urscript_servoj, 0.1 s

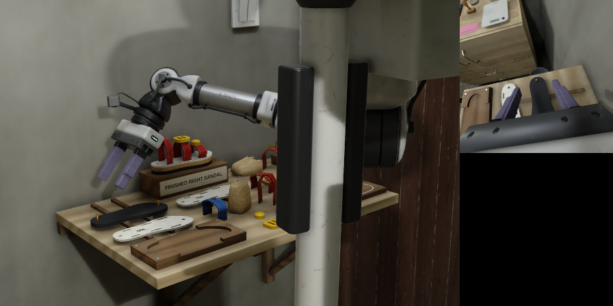R joints 35 76 -77 81 -71 79 -59, 801 184 936, -14 64 -76, 98 20 -1, 63. Torso joints 651. Base. Camera -417 518 1328, 86 -43 -27, -45 -89 -3
servoj([0.6173, 1.3319, -1.3523, 1.4137, -1.2367, 1.3724, -1.0368])
rq_move(109)
set_torso([0.651])
set_base([0.000, 0.000, 0.0000])

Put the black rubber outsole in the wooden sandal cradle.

servoj([0.6044, 1.3103, -1.3647, 1.3930, -1.2483, 1.3622, -1.0794])
set_base([0.000, 0.000, -0.0001])
